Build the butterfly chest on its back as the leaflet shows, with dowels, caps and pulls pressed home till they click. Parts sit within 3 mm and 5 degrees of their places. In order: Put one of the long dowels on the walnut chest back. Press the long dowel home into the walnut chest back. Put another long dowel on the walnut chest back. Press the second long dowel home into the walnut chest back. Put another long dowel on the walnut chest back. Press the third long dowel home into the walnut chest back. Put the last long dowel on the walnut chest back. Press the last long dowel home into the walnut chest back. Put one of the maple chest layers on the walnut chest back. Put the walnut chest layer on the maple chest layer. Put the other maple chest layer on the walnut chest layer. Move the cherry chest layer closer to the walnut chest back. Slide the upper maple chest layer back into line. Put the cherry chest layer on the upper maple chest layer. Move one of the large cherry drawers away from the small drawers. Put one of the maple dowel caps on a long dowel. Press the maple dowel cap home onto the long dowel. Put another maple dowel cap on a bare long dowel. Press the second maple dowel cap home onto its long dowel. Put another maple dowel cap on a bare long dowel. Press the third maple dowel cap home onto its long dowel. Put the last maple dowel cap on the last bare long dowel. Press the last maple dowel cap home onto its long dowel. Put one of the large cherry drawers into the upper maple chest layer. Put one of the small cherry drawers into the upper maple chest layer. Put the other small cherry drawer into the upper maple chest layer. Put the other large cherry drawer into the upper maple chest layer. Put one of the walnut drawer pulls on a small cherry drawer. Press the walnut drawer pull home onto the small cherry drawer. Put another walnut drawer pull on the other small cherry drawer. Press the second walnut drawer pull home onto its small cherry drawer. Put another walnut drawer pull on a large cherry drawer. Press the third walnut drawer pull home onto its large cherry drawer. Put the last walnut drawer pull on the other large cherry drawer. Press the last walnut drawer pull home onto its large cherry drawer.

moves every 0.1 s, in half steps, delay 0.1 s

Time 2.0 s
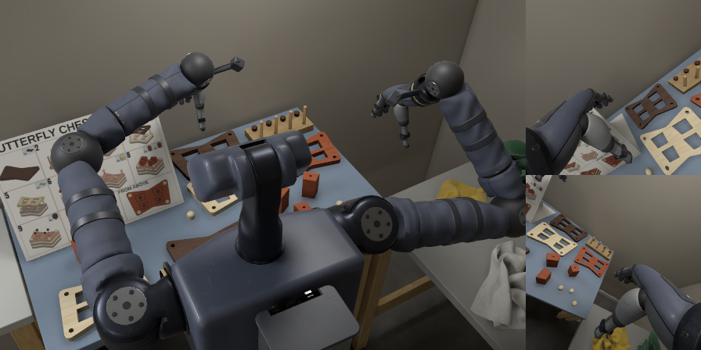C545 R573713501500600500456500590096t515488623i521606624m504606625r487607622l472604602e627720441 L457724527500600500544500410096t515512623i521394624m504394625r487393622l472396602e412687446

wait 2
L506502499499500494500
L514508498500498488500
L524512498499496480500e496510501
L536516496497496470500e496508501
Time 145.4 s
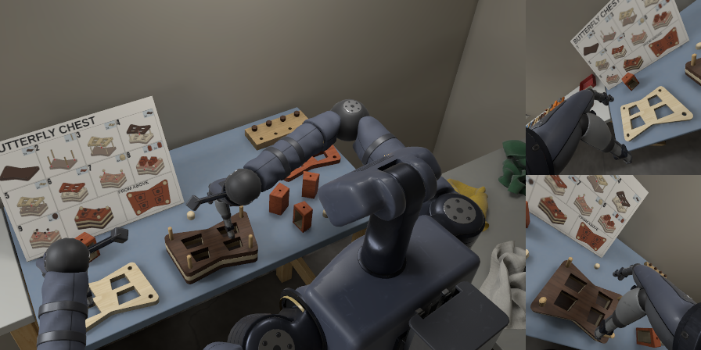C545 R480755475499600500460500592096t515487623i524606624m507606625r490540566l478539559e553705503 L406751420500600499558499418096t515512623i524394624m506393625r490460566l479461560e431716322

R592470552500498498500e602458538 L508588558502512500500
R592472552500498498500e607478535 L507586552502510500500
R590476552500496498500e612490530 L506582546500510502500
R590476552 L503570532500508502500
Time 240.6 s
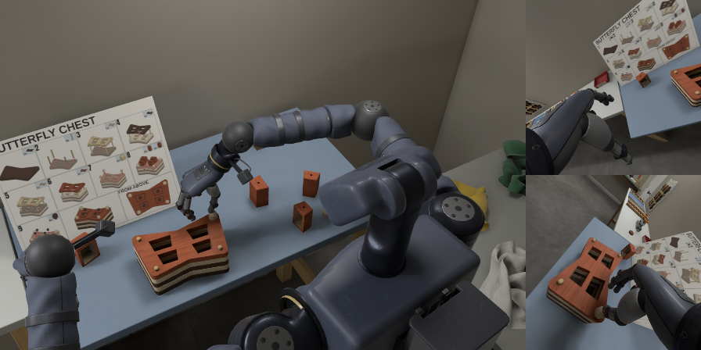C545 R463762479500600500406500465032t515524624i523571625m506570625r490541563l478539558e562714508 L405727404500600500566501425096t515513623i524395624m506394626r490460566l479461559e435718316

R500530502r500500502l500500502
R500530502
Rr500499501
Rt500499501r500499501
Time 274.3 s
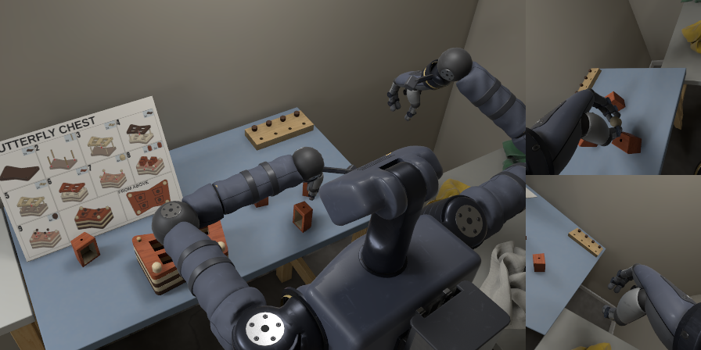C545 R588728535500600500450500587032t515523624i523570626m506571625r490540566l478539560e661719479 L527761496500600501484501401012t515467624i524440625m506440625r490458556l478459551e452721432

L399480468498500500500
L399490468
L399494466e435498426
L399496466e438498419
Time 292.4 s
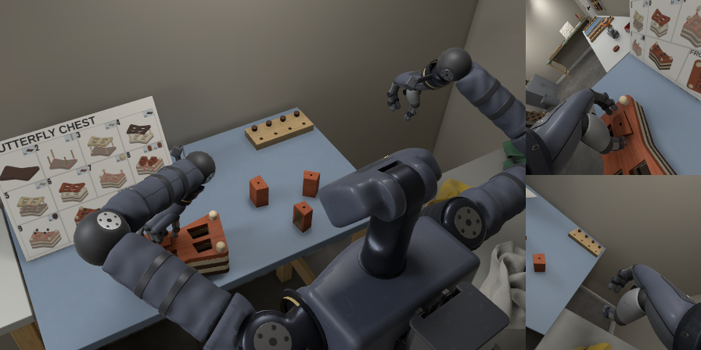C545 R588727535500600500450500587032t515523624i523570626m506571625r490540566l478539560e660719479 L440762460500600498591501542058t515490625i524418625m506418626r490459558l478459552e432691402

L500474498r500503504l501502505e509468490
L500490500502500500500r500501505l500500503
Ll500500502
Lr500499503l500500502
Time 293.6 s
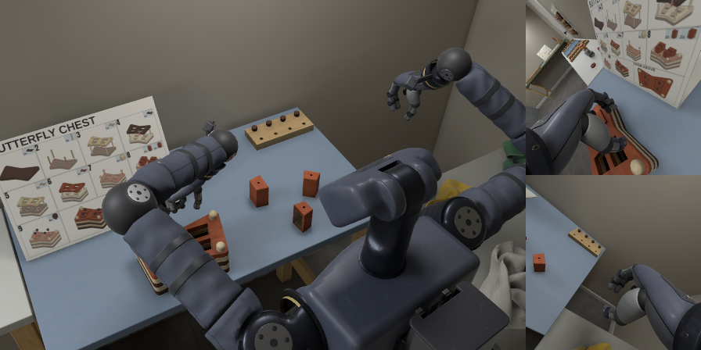C545 R588727535500600500450500587032t515523624i523570626m506571625r490540566l478539560e660719479 L454759484500600499600500509056t515489625i524418625m506417625r490460566l479461559e445688418

L560500583502538500500e547510551
L570498578502538500500e546508545
L578500566502536500500e548508543
L589500548502536500500e544504535
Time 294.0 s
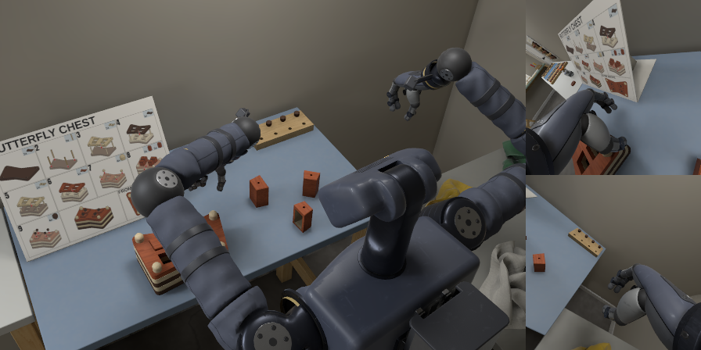C545 R588727535500600500450500586032t515523624i523570626m506571625r490540566l478539560e660719479 L469759501500600499598500482057t515489625i524418625m506417625r490460566l479461559e455690428

L598498528502536500500e539500526
L601498510502538500500
L602500493500538500500e517512515
L600500479500536500500e501540516
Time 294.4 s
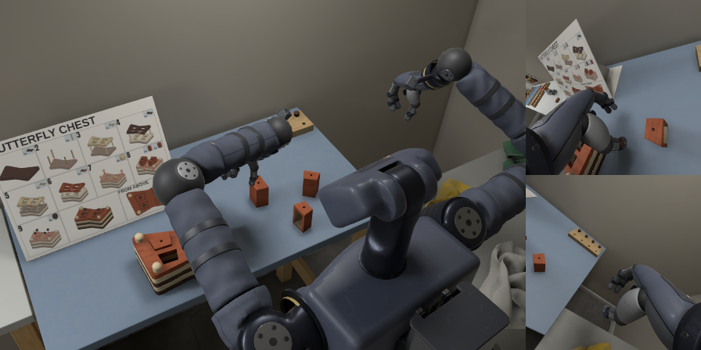C545 R588727535500600500450500586032t515523624i523570626m506571625r490540566l478539560e660719479 L490758504500600499589500455057t515489625i524418625m506417625r490460566l479461559e462691433

L598502470500536500500e497554517
L596504466502536500500e499558516
L598504466500536500500e511538516
L594510466500534498500e523514516
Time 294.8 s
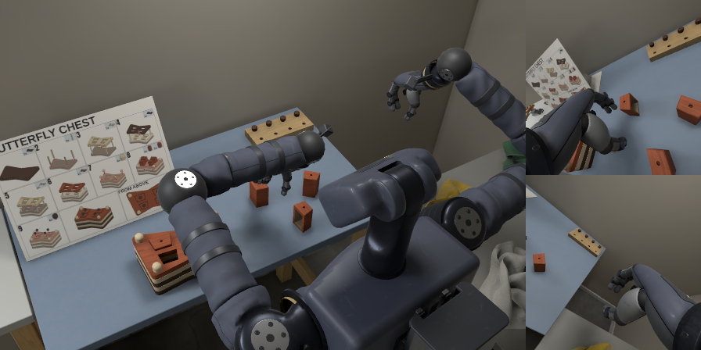C545 R588727535500600500450500586032t515523624i523570626m506571625r490540566l478539560e660719479 L511759497500600500574500433057t515489625i524418625m506417625r490460566l479461559e463702437

L586516468500534498500e525506514
L563526475500528500500e516526513
L540530485500520500500e510544513
L519522493500510498500e501532506
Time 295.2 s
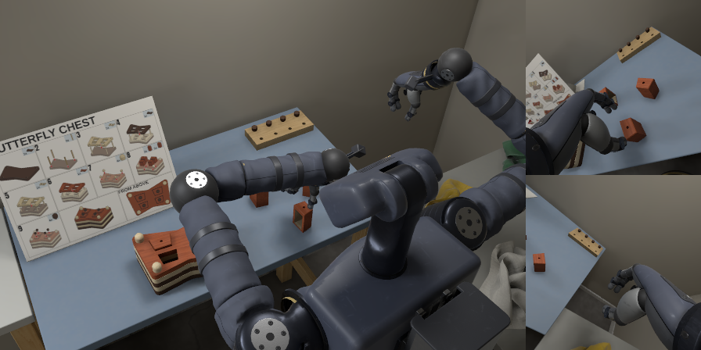C545 R588727535500600500450500587032t515523624i523570626m506571625r490540566l478539560e660719479 L526764492499600500559500419057t515489624i524418625m506417625r490460566l479461559e467707440

Le500512502
hold
hold
hold
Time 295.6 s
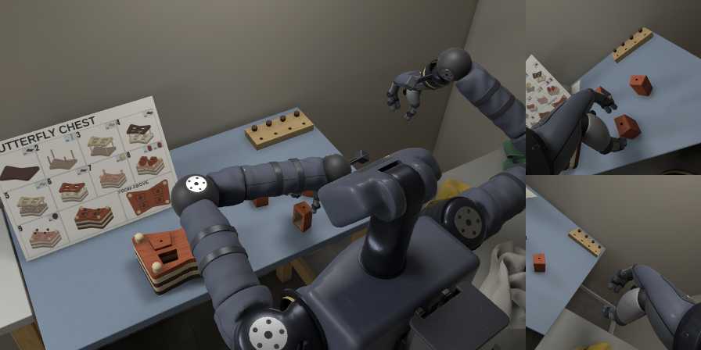C545 R588727535500600500450500586032t515523624i523570626m506571625r490540566l478539560e660719479 L527765492500600500558500418057t515489625i524418625m506417625r490460566l479461559e467708440

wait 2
L498518500e498528502
L498534500e496548503
L498538500e498544502
L498530500e498522500
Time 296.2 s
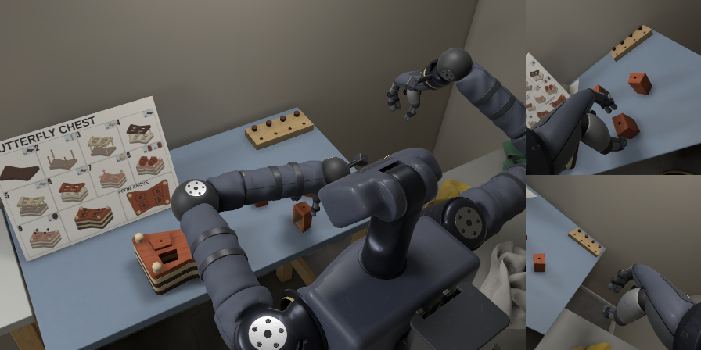C545 R588727535500600500450500587032t515523624i523570626m506571625r490540566l478539560e660719479 L526770492500600500558500418057t515489625i524418625m506417625r490460566l479461559e466715440

L500516500500502502500e502510502
Le500502500
L502500500500500500500
L500500500
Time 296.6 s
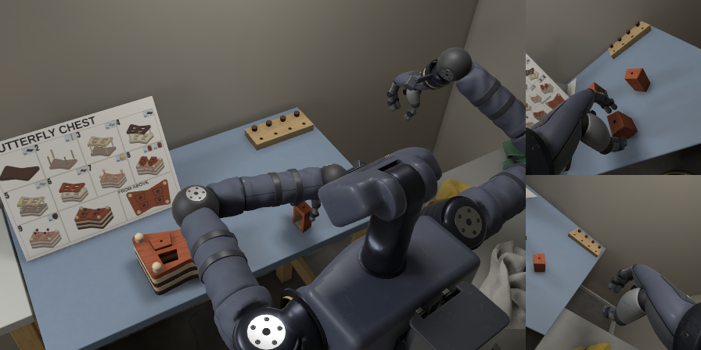C545 R588728535500600500450500587032t515523624i523570626m506571625r490540566l478539560e660719479 L526773492500600500557500418057t515489624i524418625m506417625r490460566l479461559e466716440

hold
hold
hold
Lt500495500i500505500m500505500
hold
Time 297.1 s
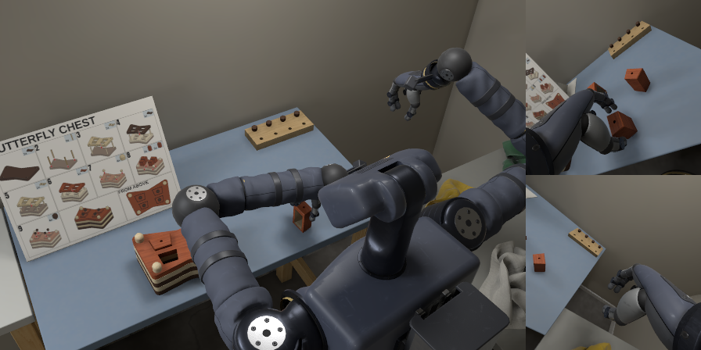C545 R588727535500600500450500586032t515523624i523570626m506571625r490540566l478539560e660719479 L526773492500600500557500418055t515488625i524419625m506418626r490460566l479461559e466716440

Lt500495500i500505500m500505500
Lt500496500i500505500m500505500
Lt500496500i500505500m500505500
Lt500496500i500505500m500505500
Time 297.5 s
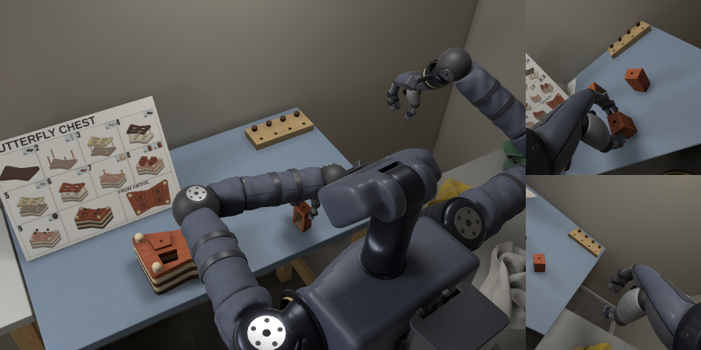C545 R588727535500600500450500586032t515523624i523570626m506571625r490540566l478539560e660719479 L526773492500600500557500418042t515482625i524426625m506425626r490460566l479461559e466716440

Lt500496500i500505500m500506500
Lt500500499i500505500m500501500
Li500505500
Lt500495500i500501500m500503499
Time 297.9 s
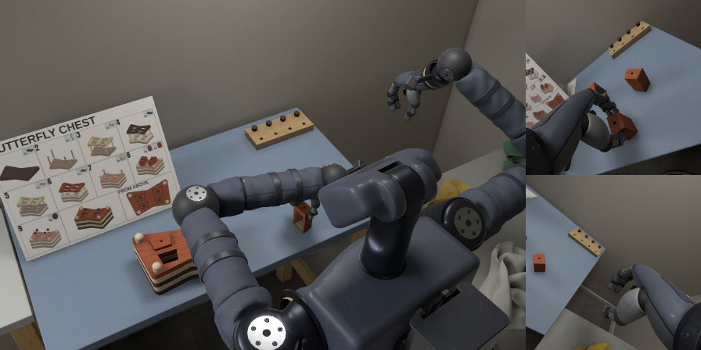C545 R588727535500600500450500586032t515523624i523570626m506571625r490540566l478539560e660719479 L526773492500600500557500418039t515483624i524431626m506428626r490460566l479461559e466716440

Lt501489499i500502499m500506498r500500498l500500499
Lt501484498i499504499m500507498r500500497l501500497
Lr500500497
Li499506499m499508498r500500497l501499497
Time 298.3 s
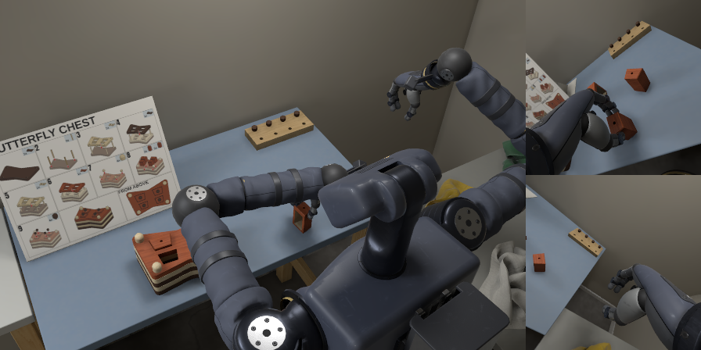C545 R588727535500600500450500587032t515523624i523570626m506571625r490540566l478539560e660719479 L526773492500600500557500418035t515480624i523430626m507428625r490460563l479461557e466716440

Lr500500497
Lr500500497l500500498
Lr500500497l500500498
L500494500
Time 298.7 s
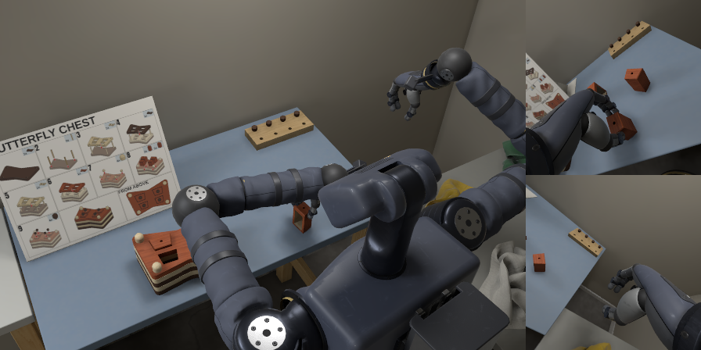C545 R588727535500600500450500586032t515523624i523570626m506571625r490540566l478539560e660719479 L526773492500600500557500418035t515480625i523431626m506429626r490460560l479460554e466716440

L500482500500502500500r500499497l500499498
L498464498500510500500
L493446497500522500500
L482430491500534500500t500486497r500499499l500499499
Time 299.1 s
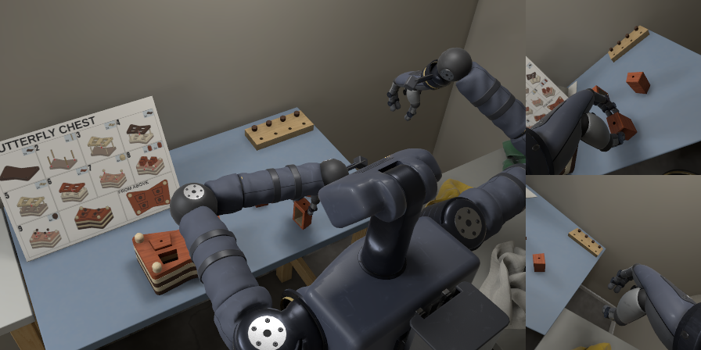C545 R588727535500600500450500586032t515523624i523570626m506571625r490540566l478539560e660719479 L526766492500600500550500414035t515480625i523431626m506429626r490459557l478459552e464713439

L466418481500544500500
L447420472500550500500e415462437
L427434461500552500500r499499499l500500499e401474417
L414452456500554500500e394496400
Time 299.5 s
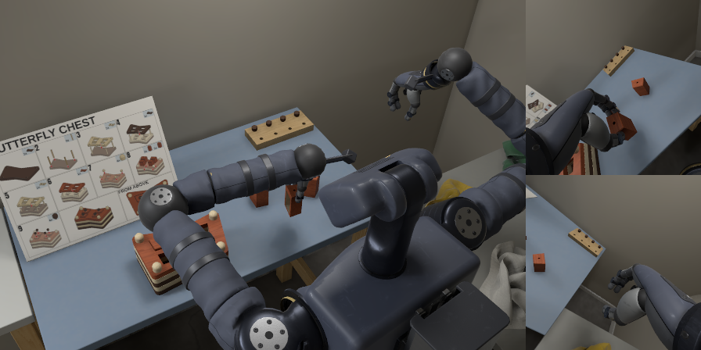C545 R588727535500600500450500586032t515523624i523570626m506571625r490540566l478539560e660719479 L515750486499600500517500402035t515480624i523431626m506429626r490458557l478458551e447705426

L407470451500554498500e400514389
L404482449500554498500
L402490449500554500500
L402496449500552502500
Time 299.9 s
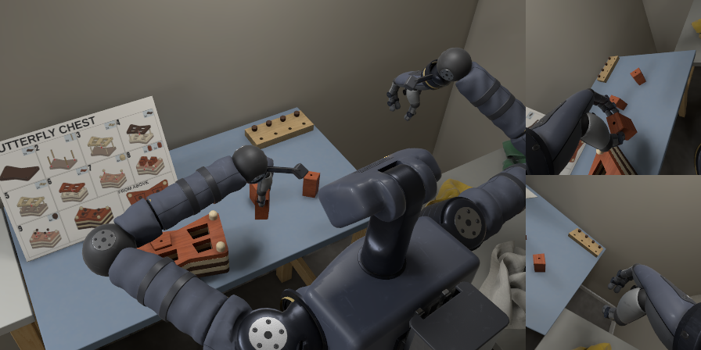C545 R588727535500600500450500586032t515523624i523570626m506571625r490540566l478539560e660719479 L495745476500600500477500403035t515480624i523431626m506429626r490458556l478458551e427710401

L402498449498552500500
L403496451498554500500
L403494451500556500500
L402498449500554502500
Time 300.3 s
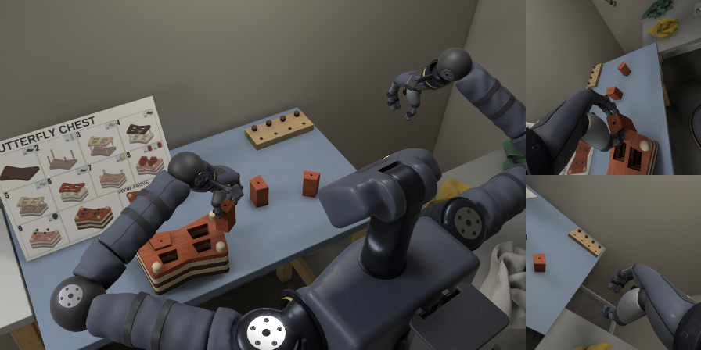C545 R588727535500600500450500586032t515523624i523570626m506571625r490540566l478539560e660719479 L474744465500600500442500419035t515480624i523431626m506429626r490458556l478458551e420717380

L402500449500554502500
L405504451498554500500e495510458
L409508454498552500500
L427518461498544500500
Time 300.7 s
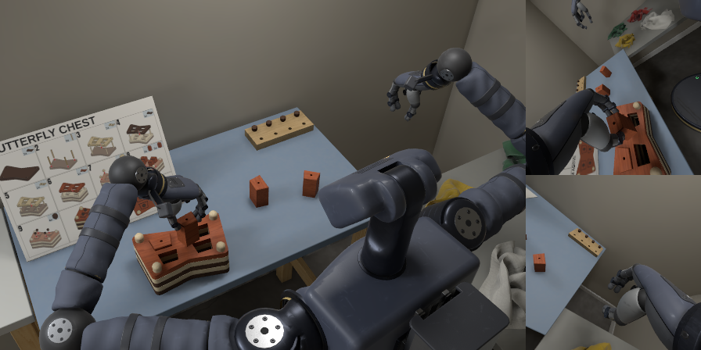C545 R588727535500600500450500587032t515523624i523570626m506571625r490540566l478539560e660719479 L454745454500600501416501446035t515480624i523431626m506429626r490458556l478458551e419720370

L449528474498536502500
L469526485498524502500
L489514494
L500504498500502500500
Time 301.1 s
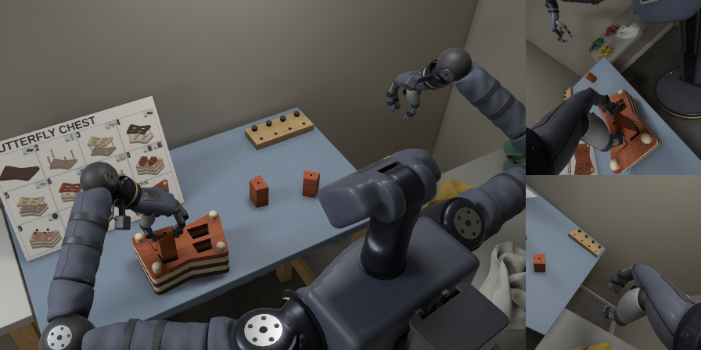C545 R588727535500600500450500587032t515523624i523570626m506571625r490540566l478539560e660719479 L446749450500600500407500463035t515480624i523431626m506429626r490458556l478458551e419723369

hold
hold
hold
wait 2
L500512502
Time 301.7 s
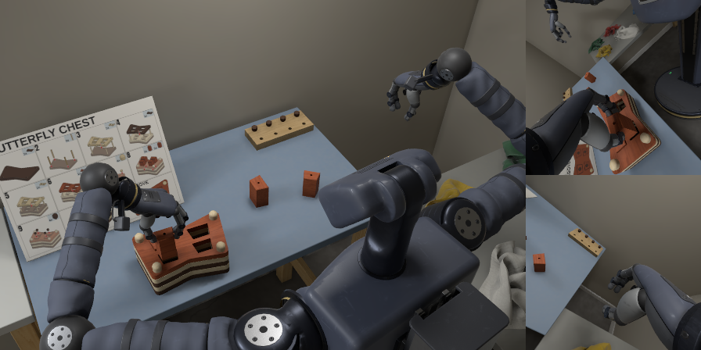C545 R588727535500600500450500586032t515523624i523570626m506571625r490540566l478539560e660719479 L446749450500600500407500463035t515480624i523431626m506429626r490458556l478458551e419723369

L500522502
L500524502
L498518500
L500510500
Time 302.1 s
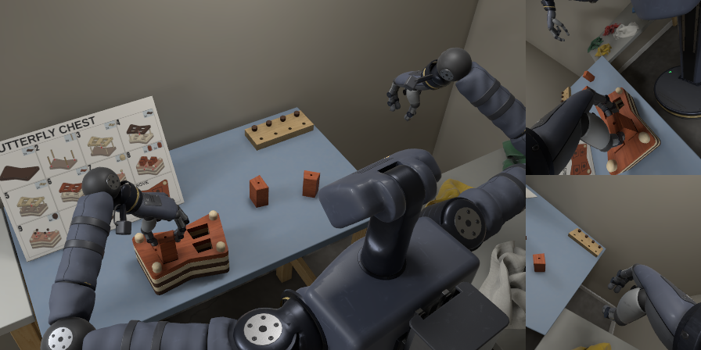C545 R588727535500600500450500586032t515523624i523570626m506571625r490540566l478539560e660719479 L446754451500600500407500463035t515480624i523431626m506429626r490458556l478458551e419725369

hold
L500500500
Lt499487497r500499500
hold
hold
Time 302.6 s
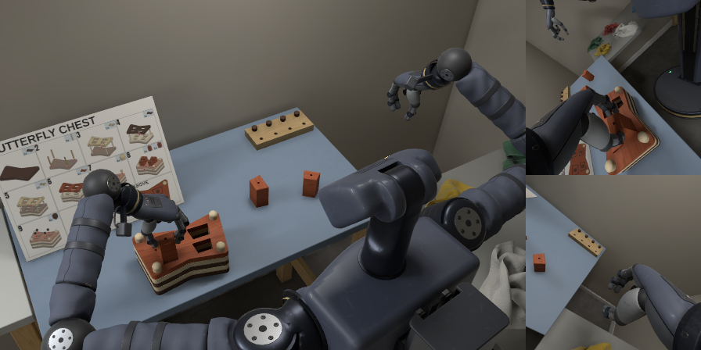C545 R588727535500600500450500586032t515523624i523570626m506571625r490540566l478539560e660719479 L446754451500600500407500463035t514480624i523431626m506429626r490458556l478458551e419725369

L500516500
L500534500
L500544498
L500546498
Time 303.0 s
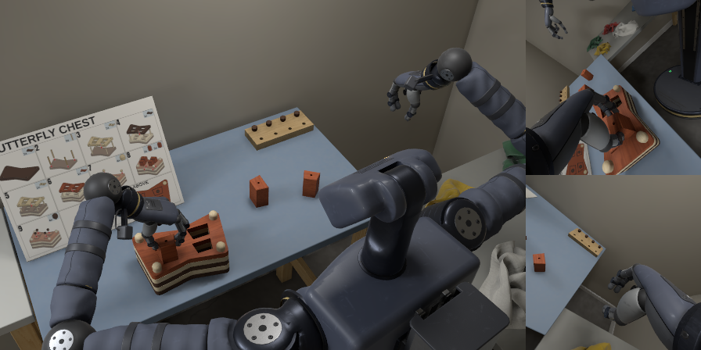C545 R588727535500600500450500586032t515523624i523570626m506571625r490540566l478539560e660719479 L446759451500600500407501463035t514480624i523431625m506429626r490457556l478458551e419727368

L500538500e501508494
L500528500
L500514500
hold
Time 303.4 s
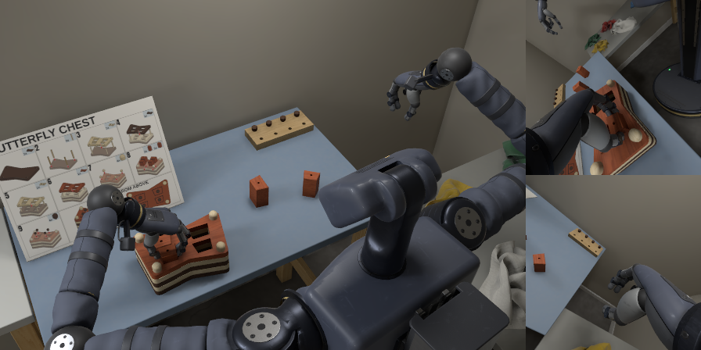C545 R588727535500600500450500586032t515523624i523570626m506571625r490540566l478539560e660719479 L446766451500600500407501463035t514480624i523431626m506429626r490457556l478458551e420729367

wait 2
L500498500t500493499i500503499m500504499
Lt500499500i500501500m500501500
L500498500t500501500i500498500m500498500
L500496500t500502500i500497500m500497500
